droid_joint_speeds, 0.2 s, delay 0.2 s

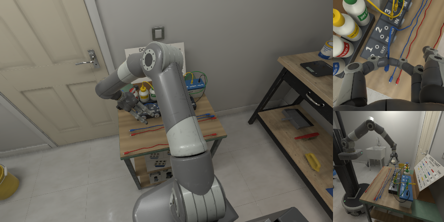R joints 15 55 36 91 135 -81 67, 659 -38 904, 3 -52 -85, -99 -14 5, 0, tips 0 -12 158, 30 98 176, 0 9 160, -30 97 176. Torso joints 800. Base. Head -28 50. Camera 8 121 1665, 57 -30 -77, -46 -89 0

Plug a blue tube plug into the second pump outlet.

[-0.40, 0.19, -0.57, 0.27, -0.85, -0.35, 0.84, 1.00, 0.000, 0.000, 0.000, 0.000, 0.000, 0.000, 0.000, 0.000, 0.000, 0.000, -0.006, 0.000, -0.002, 0.000, 0.000, 0.00, 0.00, 0.00]
